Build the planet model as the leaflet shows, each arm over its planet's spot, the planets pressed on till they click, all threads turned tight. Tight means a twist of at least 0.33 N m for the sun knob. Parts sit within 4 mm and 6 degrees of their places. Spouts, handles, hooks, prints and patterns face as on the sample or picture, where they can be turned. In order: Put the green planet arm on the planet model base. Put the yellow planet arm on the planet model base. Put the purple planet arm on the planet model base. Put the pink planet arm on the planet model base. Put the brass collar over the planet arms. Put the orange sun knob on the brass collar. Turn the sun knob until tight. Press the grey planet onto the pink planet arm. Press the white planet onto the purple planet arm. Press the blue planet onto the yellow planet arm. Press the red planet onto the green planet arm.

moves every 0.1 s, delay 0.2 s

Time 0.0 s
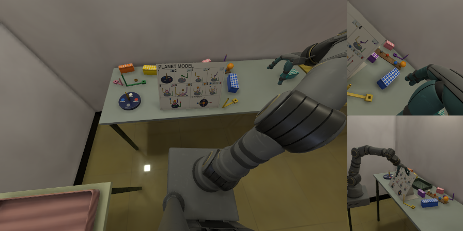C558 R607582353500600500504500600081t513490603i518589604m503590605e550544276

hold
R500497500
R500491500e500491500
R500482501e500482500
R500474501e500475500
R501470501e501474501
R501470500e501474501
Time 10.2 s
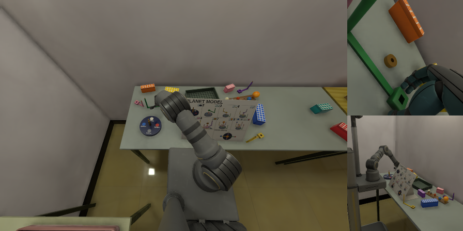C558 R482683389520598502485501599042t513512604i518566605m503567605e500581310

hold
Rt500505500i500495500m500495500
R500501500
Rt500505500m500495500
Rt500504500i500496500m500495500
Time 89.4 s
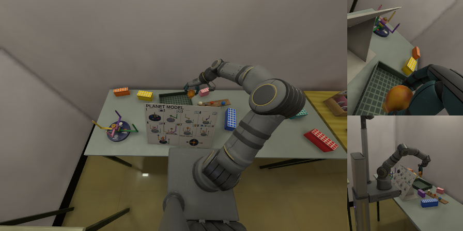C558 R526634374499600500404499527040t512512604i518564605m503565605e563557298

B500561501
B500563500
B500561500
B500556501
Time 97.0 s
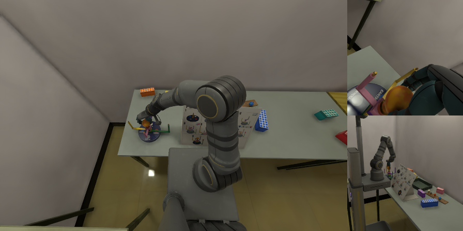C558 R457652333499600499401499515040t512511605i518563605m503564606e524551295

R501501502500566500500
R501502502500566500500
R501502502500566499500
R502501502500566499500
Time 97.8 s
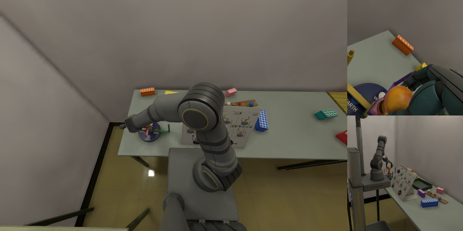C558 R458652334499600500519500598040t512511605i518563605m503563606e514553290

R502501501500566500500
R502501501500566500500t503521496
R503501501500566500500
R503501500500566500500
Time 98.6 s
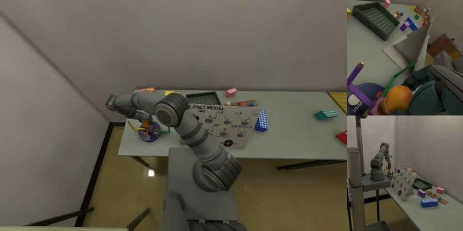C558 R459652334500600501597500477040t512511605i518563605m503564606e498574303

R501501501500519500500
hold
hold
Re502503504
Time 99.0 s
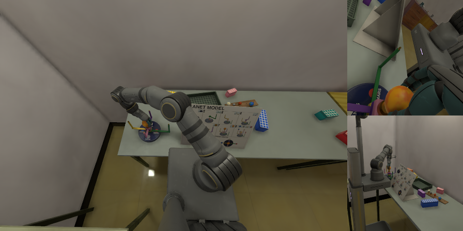C558 R459652333501600500580500441040t512511605i518563605m503564606e501581311

hold
hold
hold
R501498501500499500500t502516497i499491498m501495498
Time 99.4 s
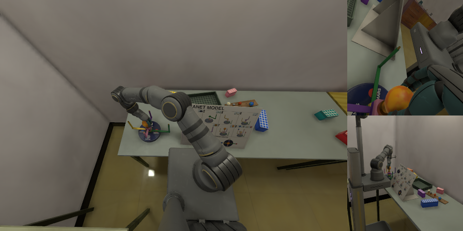C558 R459652333500600500580500440040t512511605i518563605m503564606e501581311

R500495501500498500500t501505500i500497500m500498500
R500495501500495500500t500499500i500501500m500501500
R500495501500492501500i500501500m500501500
R500496500500484501500t500498500i500501500m500501500
R501498500500474500500t500497500i500501500m500502500
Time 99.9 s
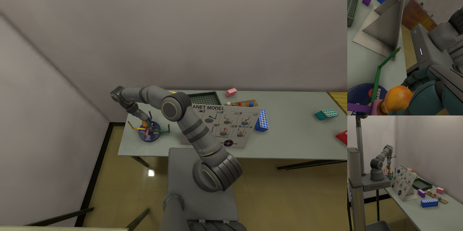C558 R459651333501600500581500442042t513510605i518565606m503565606e501581311

R501499500500458500500t500494500i500505500m500506500
R501499500500445500500t500493500i500510500m500509499
R501499500500436500500t500496500i500508500
R501499500501433500500t500499500i500504500m500504499
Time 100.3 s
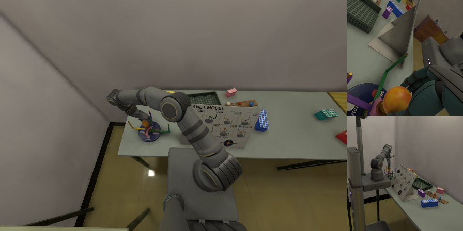C558 R459651333500600500595500468048t513507605i518568606m503568606e501579309

R501499500500433500500
R501499500500433500500
R501499500500433500500
R501499500500433500500m500499500
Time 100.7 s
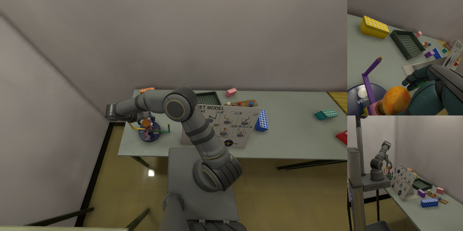C558 R458651333500600500589500546059t513503605i518575606m503575605e505568304

R501500500500433500500
R501500500500433500500
R501500499500433500500
R502500499499435500500
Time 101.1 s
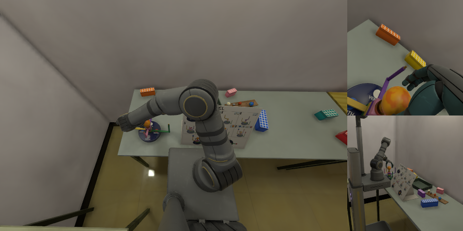C558 R458651334500600500525500597059t513504605i518575606m503575605e517557299

R502500499499443500500
R502499500499453501500
R501500500499459501500
R501501501499462500500e523508520
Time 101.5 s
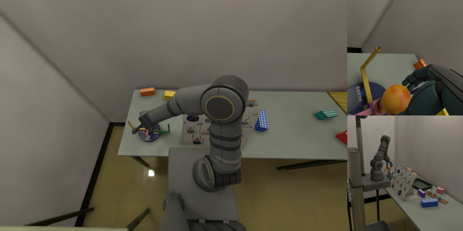C558 R458651333501600500449500586059t513504605i518575606m503575605e528550293

R500501501500463500500e542525544
R500499502500464501500
R500497502500465502500
R500498499499468501500e558580556
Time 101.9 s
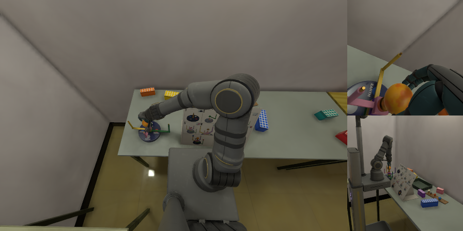C558 R459652333502600499414502552059t513504605i518575606m503575605e536552300

R500498499500476501500e549598548
R500498500500486501500e537606536
R501498504501495501500e521591521
Re509556509
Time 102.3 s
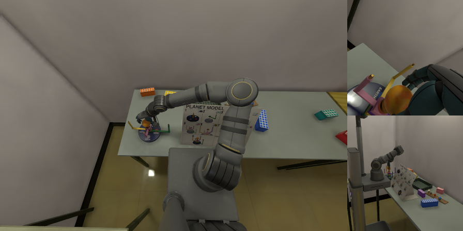C558 R458651332501600499401501515059t513504605i518575606m503575605e557578320

R501500501
hold
hold
hold
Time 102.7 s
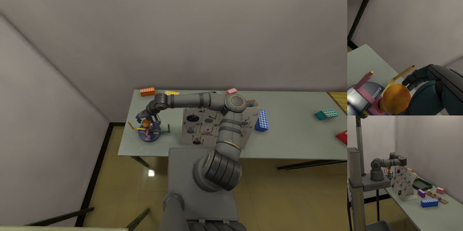C558 R458651333500600500401500511059t513504605i518575606m503575605e563602325

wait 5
R500500500
hold
hold
hold
R501499499500501500500t500502500i500499500m500497500
R500499498t500504500i500498500m500495500
R500499498500503500500i500497500m500495500
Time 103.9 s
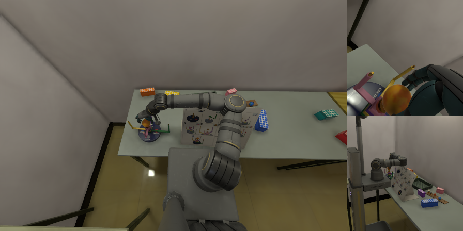C558 R458651333500600500401500511059t513504605i518575606m503575605e562602325

R500499499500504500500t500504500m500495500
R501499500500506500500t500504500i500498500m500495500
R501500500500508500500t500504500i500497500m500495500
R501501500500514500500t500504500m500495500
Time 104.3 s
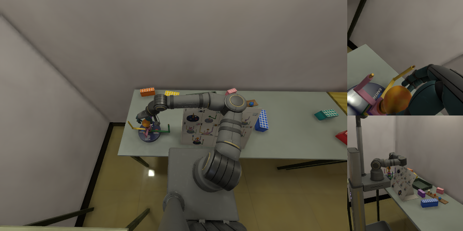C558 R458651333500600500401500514051t513507605i518573606m503569605e562601325

R501501500500523500500t500504500i500497500m500500499e497490500
R501502500500539500500t500504500i500497500
R501502500500554500500t500499500i500496500e475483504
R500502501500564500500t500499500i500501500m500500501
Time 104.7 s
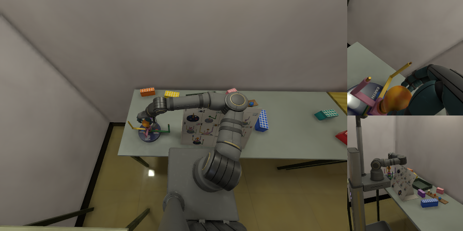C558 R458651333501600500405501530045t513511605i518570606m503567606e562598325

R500502501500567501500t500507499i500496499m500497500e449489508
R500501502501568501500t501515498i500492499m500494500
R500500501501568500500t502520496i499488498m500493498e436501504
R501500501501568499500m500494499e435493496
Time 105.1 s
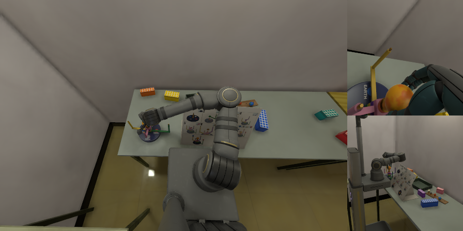C558 R458652333500600499447501585044t512512605i518568606m503568605e551592327

R501501501500568499500t503521496i499489499m500493499e436480486
R502500501501568499500e439468476
R502500501501568499500e444469471
R502500501500568499500i500489498e450478470
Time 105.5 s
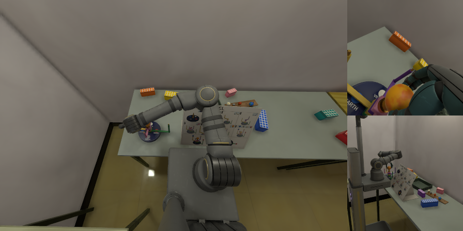C558 R458652333499600499526501597040t512513604i518566605m503566605e529589326

R502499501500569500500e458489474
R502499501500569500500e466502482
R501499501500568500500
R501499500500568500500
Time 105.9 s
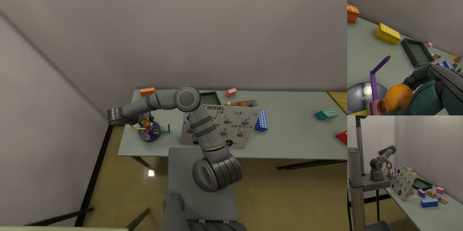C558 R458652333500600500589500546040t512513605i518566605m503565605e511580317

R502500500499566500500
R502499500499554500500
R502499500499540500500
R502499500499523500500
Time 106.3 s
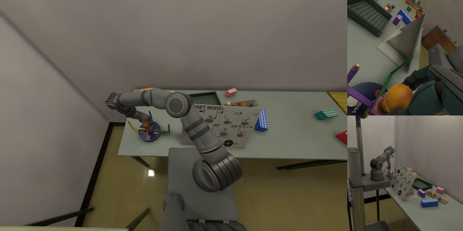C558 R458652333500600501594500465040t512513605i518566605m503565605e505586316

hold
R501499500499503501500
hold
hold
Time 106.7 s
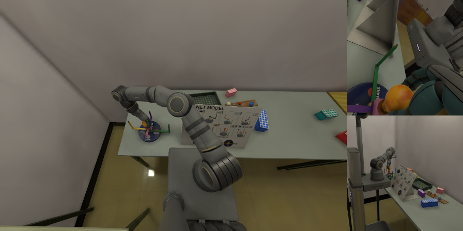C558 R458652333501600501575500434040t511513605i518566605m503566605e506588317

R501497499499499500500t503516497i499492499m500495499
R501496500499498500500t501505500i500497500m500498500
R501495500499495501500t500499500i500501500m500501500
R501496500500492501500t500499500i500501500m500501500
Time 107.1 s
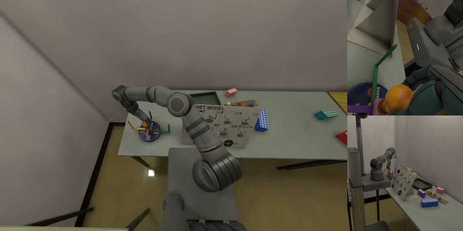C558 R458652333501600501575500434041t511513605i518566605m503566606e506588317

R501497500500484501500t500499500i500502500m500502500
R501498499500474500500t500498500i500502500m500502500
R501499499499458500500t500494500i500505500m500505500
R501499499500444500500t501493500i500506500m500507500
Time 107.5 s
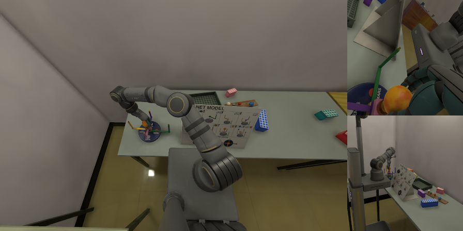C558 R458651333500600501584500445045t511511605i518568606m503568606e506587317

R500499500500436500500e504473489
R501499500500434500500
R501499500500433500500
R501500500500433500500
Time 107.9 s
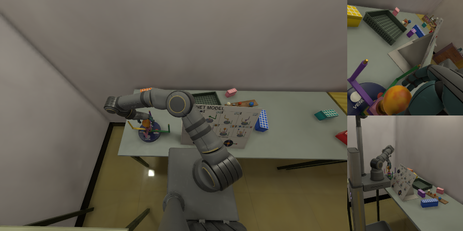C558 R458651333500600501600500509057t512504605i518574606m503574606e506582314

R501499500500433500500
R501499500500433500500
R502499500500433500500
R502500500500433500500e546475493
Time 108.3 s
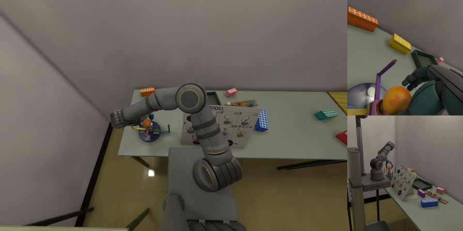C558 R458651333499600500560500580059t512503605i518574606m503575606e513570311

R502500499500433500500
R501500499500433500500
R501500499500433500500e548493497
R501500499499434500500e547505505
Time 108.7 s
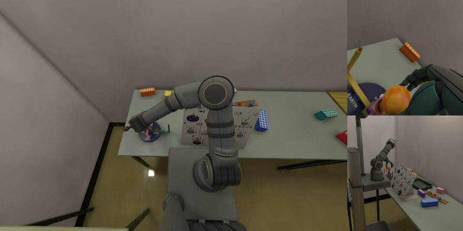C558 R458651333500600500482500598059t512503605i518574606m503575606e529561309

R501499500499441500500e542514512
R501498502499448501500
R500498503500455502500e541548532
R499499502500460502500e542568538
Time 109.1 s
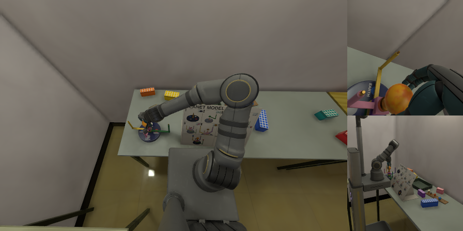C558 R458651332502600500418502557059t512503605i518574606m503575606e544560309

R500499501499469501500e538588538
R501499501500481501500e523574525
R501499501500492500500
R501500501
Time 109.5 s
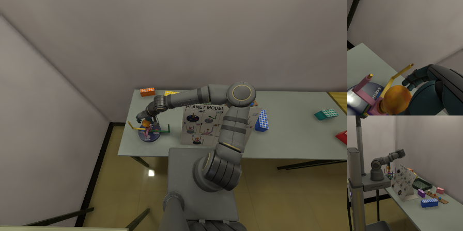C558 R458651333500600499401500515059t512503605i518574606m503575606e558581320

hold
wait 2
R501499499500501500500t500502500i500497500m501497500
R500499498500502500500t500504500i500496500m501495500
R500500499500503500500i500496500
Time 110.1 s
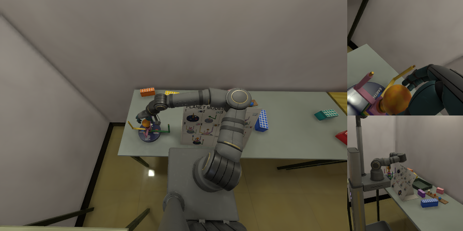C558 R458651333500600500401500511059t512503605i518574606m503575606e561592323

R500500500500504500500t500504500i500496500m500495500
R501500500500505500500t500503500i500495500m500494500
R501499500500508501500t500504500i500495500m500494500
R501500500500514501500i500495500m500494500
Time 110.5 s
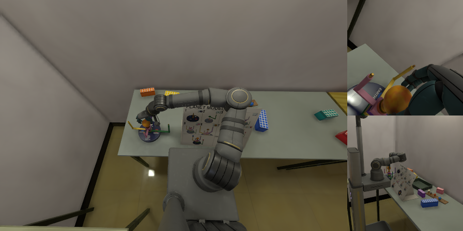C558 R458651333500600500401500514050t512507605i518570606m504570606e561591323

R501501500500523500500t500504500i500501500m500499499e494484496
R501502500500537499500t500504500i500501500e487484498
R501502500500550499500i499496500m500496499
R500502501500560500500t501510499i499489499m500492499e464485503
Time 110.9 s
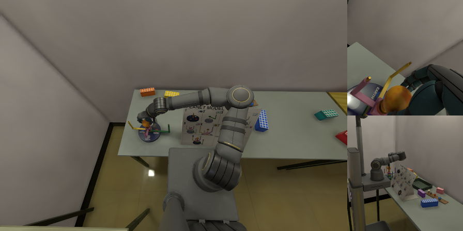C558 R458651333500600500405500530044t512510605i518567606m504566606e560586322

R500502501501565501500t502516497i499485497m500489498
R501502501501567500500t502518497e443495505
R502502501501568500500
R502502500500568500500e438508501
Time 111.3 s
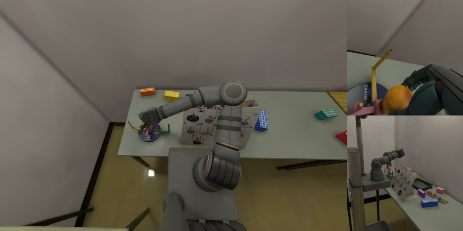C558 R458652333500600499444501583041t512512605i518565605m504565605e549580323

R502501500500568499500m500493499
R502502500500568498500e443504489
R503502499500568498500e445493479
R502502499500568499500e451491476
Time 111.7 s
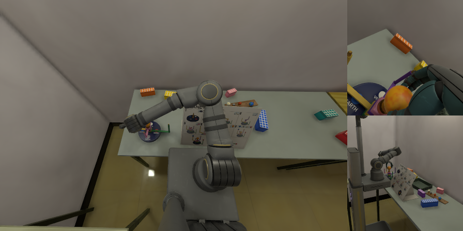C558 R458652333499600499523501597040t513511605i518564605m503564605e528582324

R502501499500568500500e458497478
R501501499500568500500e466507485
R501501499500568500500
R501501499500568500500
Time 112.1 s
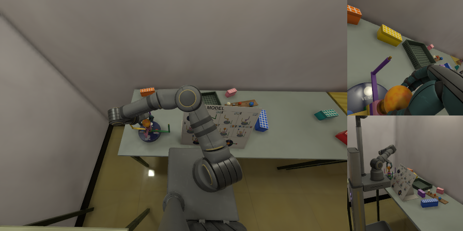C558 R458652334499600500588500548040t513511605i518564605m503564605e511580317

R501501499499567500500
R501501499499556500500
R500501499499542500500
R500501500499525500500
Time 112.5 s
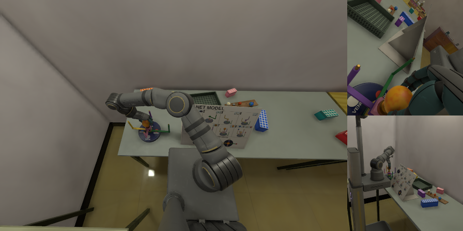C558 R458652333500600501595501468040t512511605i518564605m503564605e505586316

hold
R500501500499504500500
hold
hold
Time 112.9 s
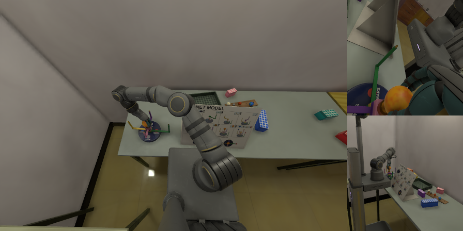C558 R458652333501600501576500434040t512511605i518564605m503565605e506588318

R500499500499499501500t501516498i500491499m500494499
R500497500499498501500t500507500i500496500m500497500
R500497500499495501500t500499500i500501500m500501500
R500498500500492500500
